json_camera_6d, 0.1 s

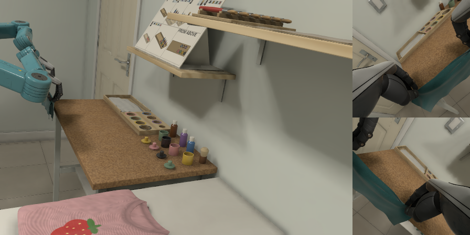R -582 -87 1511, -15 94 32, 87 -3 50, 0, tips 15 43 122, 21 55 125, 4 56 124. L -668 -177 1658, -14 94 32, -87 3 -49, 0, tips 16 -41 123, 21 -54 125, 4 -52 124. Base. Camera 563, 15 -94 -32
{"right": {"position": [-0.582, -0.087, 1.511], "rotation": [-0.476, -0.349, 0.807, 0.867, -0.034, 0.497], "gripper": 0.000, "thumb": [0.015, 0.043, 0.122], "index": [0.021, 0.055, 0.125], "middle": [0.004, 0.056, 0.124]}, "left": {"position": [-0.668, -0.177, 1.658], "rotation": [0.471, 0.345, -0.812, -0.871, 0.033, -0.491], "gripper": 0.000, "thumb": [0.016, -0.041, 0.123], "index": [0.021, -0.054, 0.125], "middle": [0.004, -0.052, 0.124]}, "base": [0.000, 0.000, 0.000]}

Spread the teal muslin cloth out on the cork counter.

{"right": {"position": [-0.574, -0.086, 1.515], "rotation": [-0.476, -0.348, 0.808, 0.867, -0.034, 0.497], "gripper": 0.000, "thumb": [0.017, 0.051, 0.119], "index": [0.020, 0.046, 0.122], "middle": [0.005, 0.054, 0.123]}, "left": {"position": [-0.660, -0.176, 1.663], "rotation": [0.470, 0.345, -0.813, -0.871, 0.032, -0.490], "gripper": 0.000, "thumb": [0.017, -0.051, 0.119], "index": [0.020, -0.046, 0.121], "middle": [0.005, -0.049, 0.123]}, "base": [0.000, 0.000, 0.000]}
